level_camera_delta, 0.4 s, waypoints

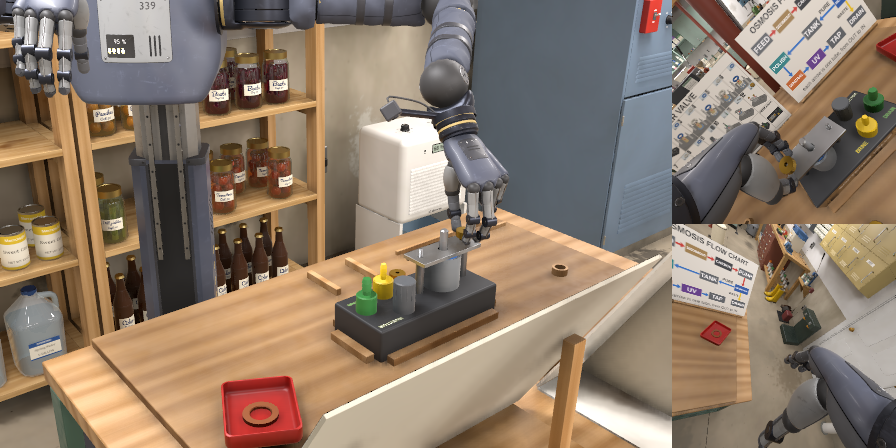R -340 221 991, 0 100 0, 4 0 -100, 96, tips 15 -12 123, 21 106 124, 4 106 125, -13 107 122, -28 104 102. L 194 466 1056, 0 100 1, -42 -1 91, 27, tips 15 -26 124, 24 -67 126, 6 -68 126, -10 -43 56, -22 -42 51. Base. Camera 1445, 0 40 92, 100 0 0

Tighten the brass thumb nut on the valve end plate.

R500500500t500500500 L500500498500411500501t500500500i500500500m500501500r500503508l501502506 B500500500
